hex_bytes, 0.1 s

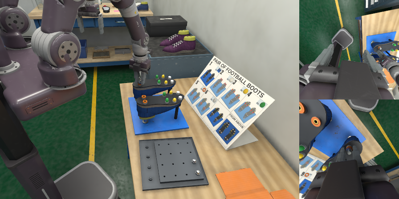R -34 540 843, 0 100 0, -92 0 40, 24. L -285 333 984, 0 100 0, 99 0 -16, 94. Base. Camera 724, 2 62 79, 100 -3 0

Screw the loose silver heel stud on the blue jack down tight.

8058037FB8008015B9BF7800800800800800800000800800800
